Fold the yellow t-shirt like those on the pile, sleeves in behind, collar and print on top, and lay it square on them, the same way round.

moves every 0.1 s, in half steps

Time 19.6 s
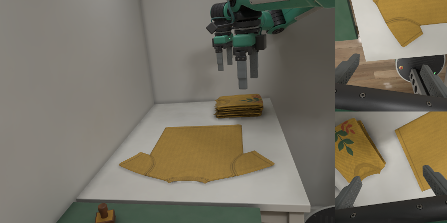C517 R554555556500600501452501412110e626519612 L549548446501600499548500588110e584491360

R503498502 L503498499
B502505503
R503498499 B507517509
B513531517
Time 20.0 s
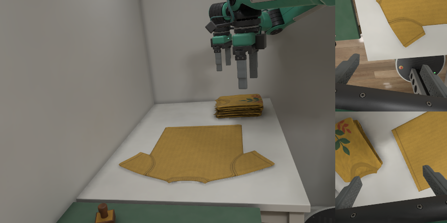C517 R550554552499600500453500411110e622519610 L547547442500600499547501588110e583491357

R494500491 B517542523
B517545525
L501500494 B515540521
B510526514
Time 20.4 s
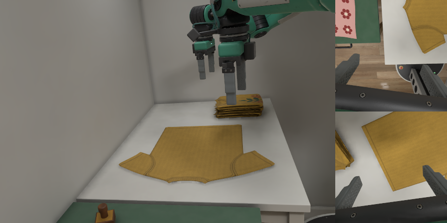C517 R530555528500600502459502409110e600519593 L534549419501600500541499591110e578491339

hold
hold
hold
hold
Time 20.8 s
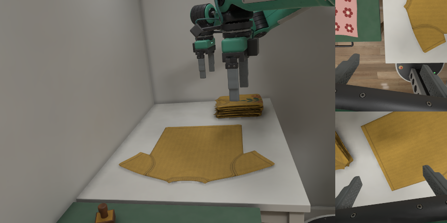C517 R532554530499600500460500409110e598519592 L537547420500600499541501591110e578492337

hold
hold
hold
hold
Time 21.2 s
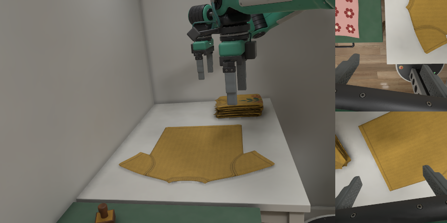C517 R530555528500600501460501408110e597519591 L535548418501600499540500592110e578491336

hold
hold
hold
R501504498 L502504497
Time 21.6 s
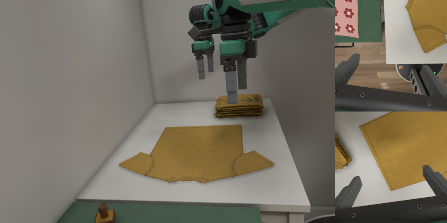C517 R530555529500600501460501408110e597519591 L535548419501600499540500592110e578491336

R502514501e498516499 L503514499e499522502
R503530502e498532499 L504528500e499540502
R505544503e498544499 L504542500e499554502
R503550502e499548497 L504552500e501556503
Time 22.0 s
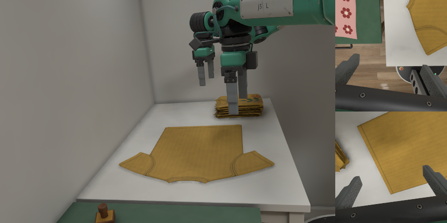C517 R530562529500600501460501408110e597525591 L536555419501600499540500592110e578497336

R502550501e499548497 L503552499e499554502
R503548499e499546497 L503546499e499552502
R504542500e499544497 L503540499e499550502
R503540502e499542497 L504538500e499548502
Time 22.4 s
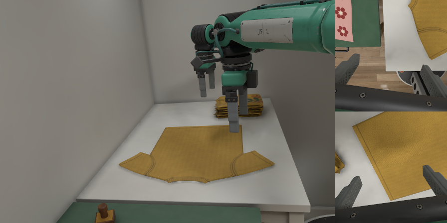C517 R530572529500600501460501408110e598535591 L535564419501600499540500592110e578507336

R502538501e498540499 L504538500e499548502
R502540501e497542498 L504540500e499548502
R503542499e499544497 L503542499e499550502
R502538501e499540497 L503538499e499546502
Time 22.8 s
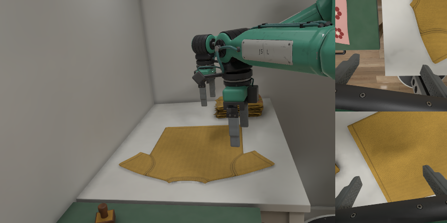C517 R530580529500600501460501408110e598543591 L536573419501600499540500591110e578516336

R503530502e497536498 L503528499e499540502
R503516502e496526500 L504514500e497530501
Le500518500
L503498499
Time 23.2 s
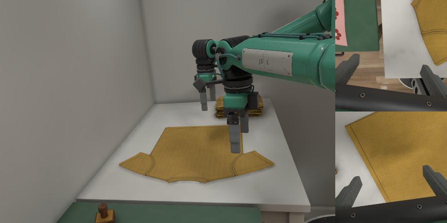C517 R530585529500600501460501408110e597549591 L536577419501600499540500591110e578521336

hold
hold
R503500502500502500496 L504500500500502500496
R508500503500508500500 L508502505500508500500
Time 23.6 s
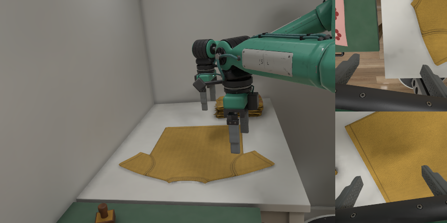C517 R530585529500600501459501409106e597549591 L536578419501600499541500591106e578522336

R513504506500514500495e503494511 L515504514500514500491
R517506506500518500500e504484519 L518508521500518500500
R519508507500522500495e505480522 L518510523500522500495
R521508508500526500500 L520510524499526502500
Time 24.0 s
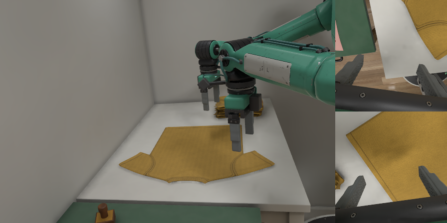C517 R533586530500600501448501414096e599546595 L538579422501600499552500586096e577529338

R522510509500528500493 L522512528499528502493
R524512510500530500500 L524514529500528500500
R526512511500530500493 L525516532500530500493
R526514511500532500500 L526518533500532500500
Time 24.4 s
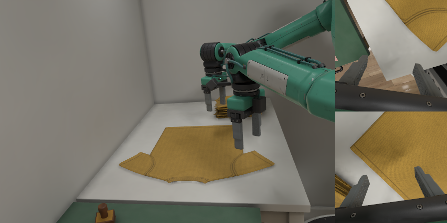C517 R538589532500600501431501427082e602549597 L543582428501600499569500573082e575538342

R526514511500534500493 L526518533500534500493
R529516511500534500500 L528520534502536501500
R529516511500534500492 L529522537502536501492
R529520511500536500500 L529524537500536500500
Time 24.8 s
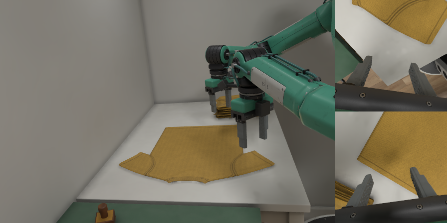C517 R543592534500600501415501447067e607553600 L548587436500600500585500553067e573547347

R528522513500536500493 L527526536500536500493
R528522513500536500500 L527528536500534500500
R530520512500536500493 L529530537500534500493
R529520511500534500500e530530505 L529530537500536500500
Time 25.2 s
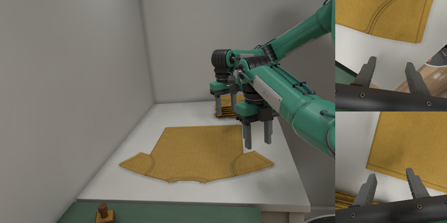C517 R548597536500600501404500471053e612557602 L553593443500600500596500530053e571555354

R529522511500534500493e530530505 L527530536500536500493
R526524511500532500500 L526530533500532500500
R524522510500532500494 L525530532502530501494
R522520509500530500500 L523528531502530501500
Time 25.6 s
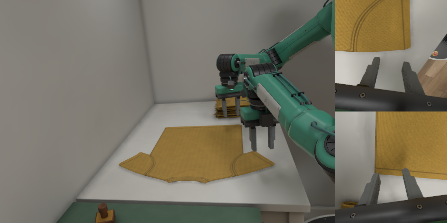C517 R554602539500600501400500497040e618563603 L559601451500600500600500503040e569562360

R522520509500528500496 L522526528500528500496
R522520509500526500500 L521526527500526500500
R521518508499524502496 L520524524500524500496
R517514506500520500500 L516522520500520500500
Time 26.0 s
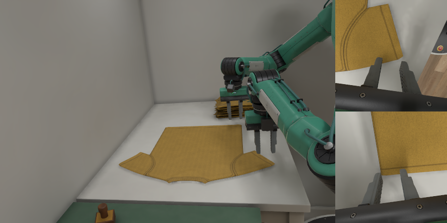C517 R558607540500600500401500516032e624566604 L563606456500600500599500484032e569567365

R516512505500518500500 L514516518500516500500
R510508504 L510508511502510501500
R505502503500504500500 L505502503
hold
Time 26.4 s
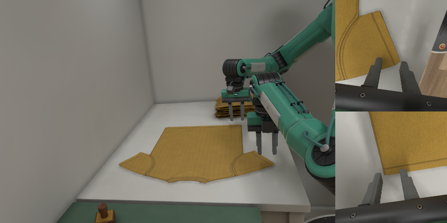C517 R559608541500600500403500522032e626567605 L564608458500600500597500478032e569569366

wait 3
R503498499
hold
L503498502
hold
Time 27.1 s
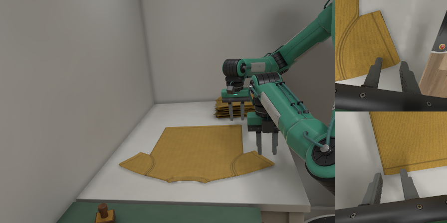C517 R559608541500600500403500522032e626567605 L564608458500600501598500478032e569569366

hold
hold
R503504499 L501504498
R503510499 L499510497
R501514498 L499514497
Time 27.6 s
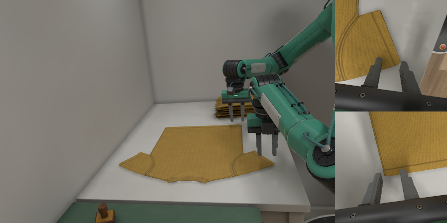C517 R559610541500600500403500522032e626568604 L564610458500600501598500478032e569569366

R500518500 L499518497
R501520498 L499520497
R503520499 L499518497
R503516499 L499514497499500502500
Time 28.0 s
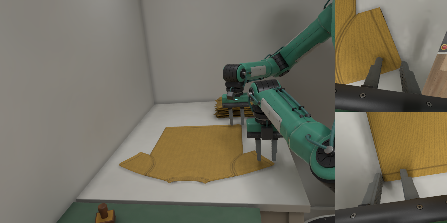C517 R559614541500600500403500522032e627569604 L564614457500600501597500478032e570569365

R500512500 L499512497
R500506500 L501508498
hold
hold
L502498501
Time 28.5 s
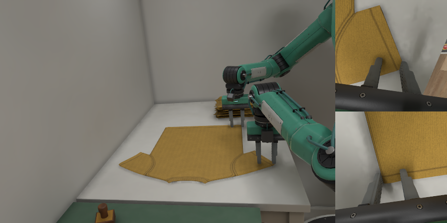C517 R559615540500600500403500522032e627569603 L563615457500600500597500478032e571569365

hold
R502502501 L502500501
R502504501 L502504501
hold
hold
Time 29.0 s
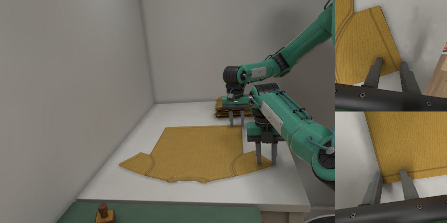C517 R559615540500600500403500522032e627569603 L563616457500600500598500478032e571569365

hold
L502502501
L502504501
hold
hold
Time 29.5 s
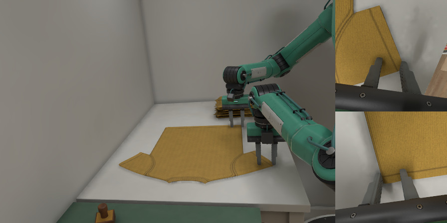C517 R559615540500600500403500522032e627569603 L563616457500600500598500478032e571569365

R502502501500500500496 L500502500500500500495
R499502502500500500490 L497502501500500500490
R497502501
R497502501498500499497 L497500501500500500497
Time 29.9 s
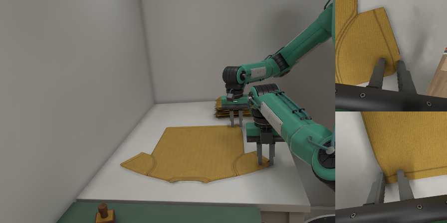C517 R558615541500600500403500522022e627569603 L563617457500600500597500478022e571569365

R496502502 L496502502
R498502503500500500497 L496502502500500500496
R496502502 L497500501
R497502501500500500495 L496502500500500500496
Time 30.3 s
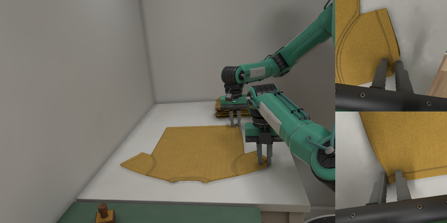C517 R557615541500600500403500522016e626569603 L562616458500600500597500478015e571569365

R497502501 L494502501
R499502502500500500496 L494500501500500500496
R496502502 L494502501
R496502502 L494502501
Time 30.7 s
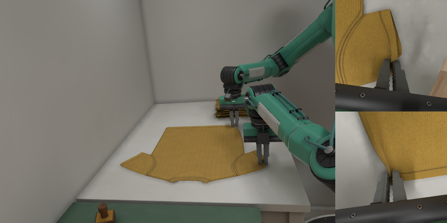C517 R556615541500600500403500522007e626569603 L561617458500600501597500478006e570569365

R496502502
hold
R502502501500500500496
L500500500499500502495
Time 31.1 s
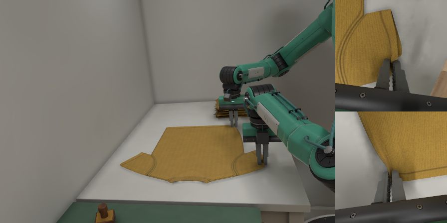C517 R556615541500600500403500522005e625569603 L560617458500600501597500478006e570569366

hold
hold
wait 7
R502498501 L503492499
R502492501 L502480501
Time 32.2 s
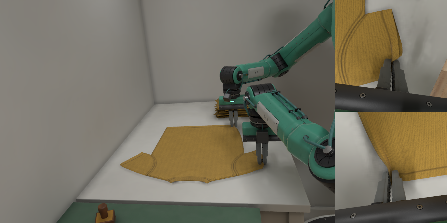C517 R556615541500600500403500522005e625569603 L560616458500600500597500477004e570569366

R502488501 L499470502
R500488500 L497464501
R500486500 L494460501
R499484502 L491456504
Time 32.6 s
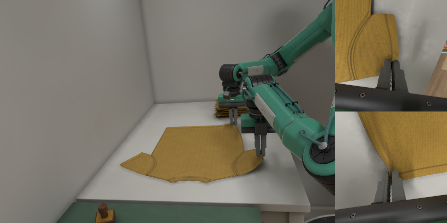C517 R556613541500600500403500522005e625568603 L559609458499600500597501478004e568568366

R496484502e496500495 L486454503
R496484502 L481452504e472482511
R494484501 L477454507e460470511
R492482502 L471454508e454460509
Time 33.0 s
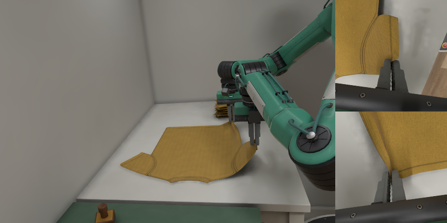C517 R554609542500600500403500522005e624568603 L554599459499600500597501478004e562564368

R492484502 L464456508499500497500e454456509
R491486504499500497500 L461458509e456456510
R489488503498500492500 L459462510498500492500e458458514
R489488503499500487500 L456466510497500489500e458458518
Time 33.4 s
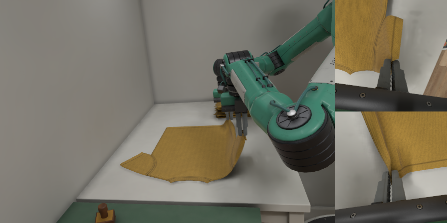C517 R552607542503600499403503522005e621566602 L547591461503600499597497478004e553555370

R488488504497500486500e472482492 L452470513497500486500e460460522
R488490504497500486500e470476495 L452476513498500485500e463464522
R488490504495500485500e468474494 L449480513498500485500e465466525
R486494503495500485500e469476493 L447484514497500486500e469476528
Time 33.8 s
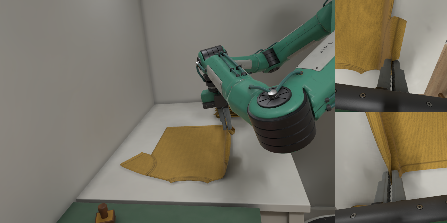C517 R548605543515599497404515522005e615562601 L535586464515599497596485478004e545547375

R485494505497500486500e469476490 L445490513497500486500e469474530
R486496503497500486500e470476488 L447496514497500486500e471478531
R486498503497500486500e470476488 L447502514497500486500e473482535
R485500505495500485500e471478486 L447506514497500486500e472480537
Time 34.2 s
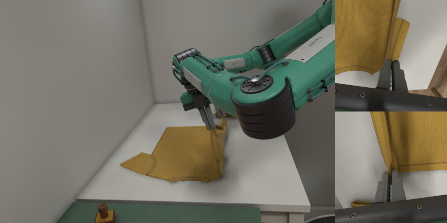C517 R545605544525597494406526522005e609557599 L523586466526596494594474478004e539542381

R488504504496500483500e470480484 L448512512497500486500e475486541
R488504504498500485500e470480484 L449516513497500486500e478498543
R489504503497500486500e473482483 L455522512497500486500e483506546
R489504503496500488500e474482481 L458522511496500488500e480498544
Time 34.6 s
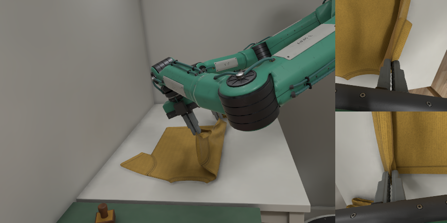C517 R542606544536593492409537521004e604553596 L512590469536593492590463479004e535540389

R492506505496500488500e476484482 L464524508497500489500e482490540
R493506503497500489500e477486481 L469526509497500489500e483496542
R495506504497500489500 L472526506496500491500
R496506502499500490500e478486482 L479524508498500492500
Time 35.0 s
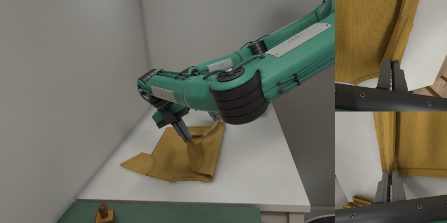C517 R540608545544589490413545520004e600550593 L505596470544589490587455480004e532540397

R497506501498500492500 L484518507499500494500
R497502501e482482491 L489514503499500494500
R502500501499500497500e490490494 L497508501
Re493494496
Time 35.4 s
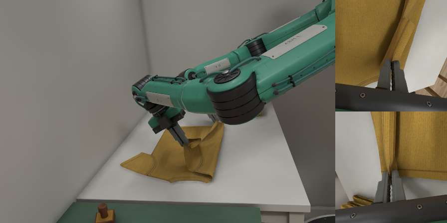C517 R539608545547588490415548520004e597547592 L503599471547588490585452480004e531541401

L503498499
R502498501
hold
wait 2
R502500501499500497500 L502506501499500497500
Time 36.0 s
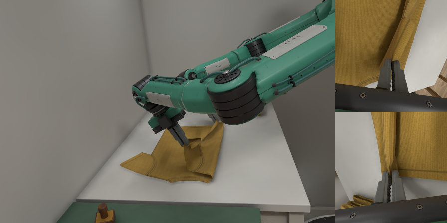C517 R539608545547588490415548520004e597547592 L503599471547588490586452480004e531541401

R502502501499500494500e489492488 L502514501499500494500
R502506501498500492500e485488486 L502522501498500492500
R502506501498500492500 L502526501496500491500
R502506501496500491500 L502530501496500491500
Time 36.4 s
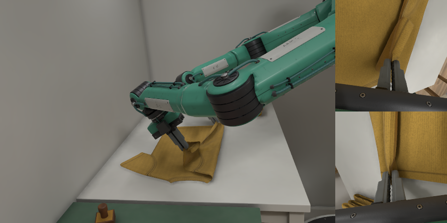C517 R539609545551585489417552519004e595546590 L502602471551585489583448481004e531543404

R502506501497500489500 L502530501496500491500
R502506501497500489500e482494472 L502530501498500492500
R502506501498500492500 L502528501498500492500
R500504500498500492500e484490476 L502522501498500492500
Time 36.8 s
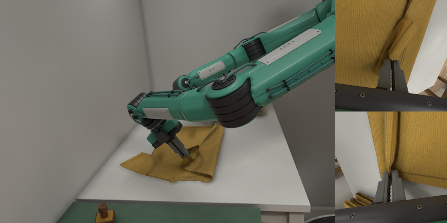C517 R539611545557581487421559518004e592545586 L502609471557582487579442482004e531546409

R503504499 L503518502497500493500
R501500503499500497500 L502510501
hold
L503498499500500500500
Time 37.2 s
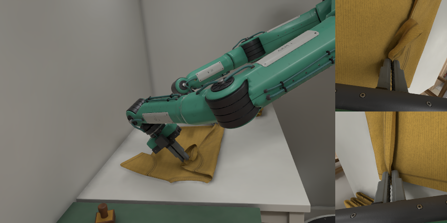C517 R538612545560579486423561518004e591544584 L502613471560579486577439483004e531548412

hold
R503498499
L503496502
R504496500501500503500 L506480501502500504500
R504492500502500508500 L510460499503500511500
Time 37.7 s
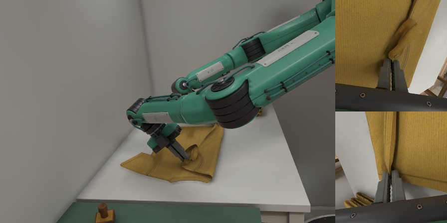C517 R538612545559579487423561518004e591544584 L502612471559579486577439482004e531547411

R504488500503500514500 L514450497504500517500
R507486500502500515500 L522446495504500517500
R509486501502500515500 L530448493506500518500e502474447
R510486499504500517500 L539446491505500522500e507474440
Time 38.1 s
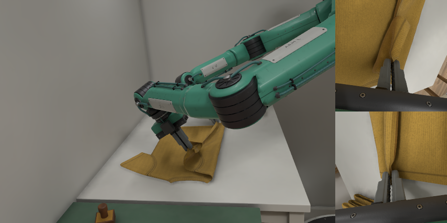C517 R539610545551585488417552519004e594543591 L506601470548587489585450480004e532543399

R513486499506500518500 L549448490504500524500e513478437
R515486498504500519500 L559452489506500525500
R515486498503500521500 L562458487507500526500
R517488496503500521500e521486534 L565464486507500526500
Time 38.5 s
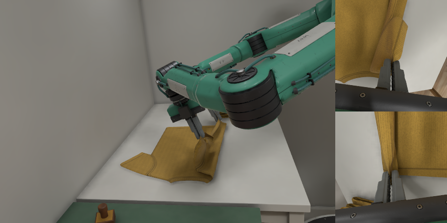C517 R542607545538592492410539520004e599541598 L517592468531595493592468478004e536538385

R518490497503500521500 L565472486506500525500
R518492497504500519500 L562480487504500524500
R517496499504500517500 L557490488503500521500
R515498498504500517500 L554500489504500519500
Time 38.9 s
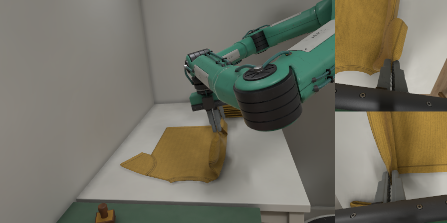C517 R545606544526596494406527521004e603539605 L528588465515599496596484478004e540536375

R513498499502500515500 L551508490504500517500
R511498497503500514500 L547512489504500517500
R510498499503500511500 L538512493504500512500
L527508495502500508500
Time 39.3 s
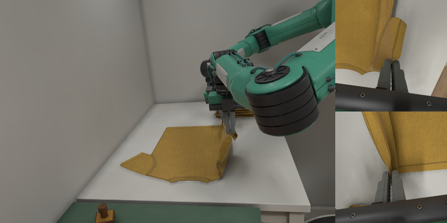C517 R547606543515599497404516522004e606538608 L539590463502600500597498477004e544537370

R504498500501500503500 L512504500
R502500501 L495498504500500500500
R499498502499500497500 L482494506499500494500
R496498502 L474492507498500492500
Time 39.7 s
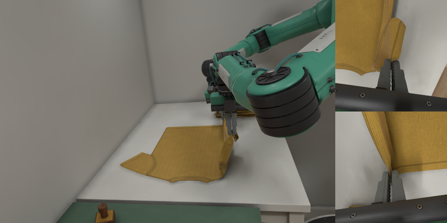C517 R547606543515599497404515522004e606538608 L538590463502600500597498477004e544537370

R494498501499500494500 L470494507498500492500
R494498501499500494500 L467494508498500492500
R493498503498500492500 L464498508497500489500e483494523
R493498503497500489500 L463500510497500486500
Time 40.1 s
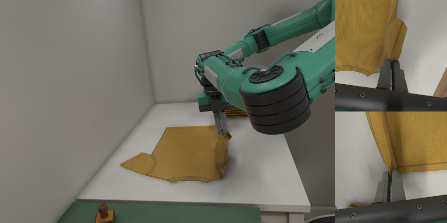C517 R545606544520598496404520522004e605538606 L531590464510599498597490477004e541536374

R491500504496500488500 L460504511496500483500
R488502504497500486500 L458508511496500481500
R488502504497500486500 L458512511496500481500
R491502504497500486500 L460516511494500482500
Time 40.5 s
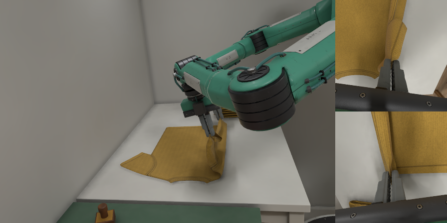C517 R543606544530595493407530521004e601539602 L522592467524597495595476478004e537538381

R491504504499500487500 L461518509494500482500
R491506504499500487500 L464522508496500483500
R492506502497500486500 L466524509496500483500
R493506503497500486500 L466526509496500483500
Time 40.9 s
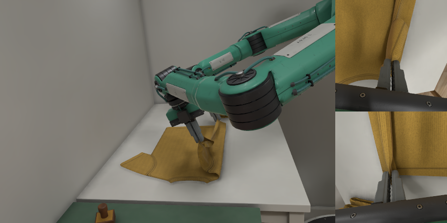C517 R540607545538592492410539521004e597540597 L515596468535594492591465479004e534540389

R493506503497500486500 L469524509495500485500
R495506504497500486500 L471524508497500486500
R496506502496500488500 L474524507497500486500
R497506501497500489500 L478522505496500488500
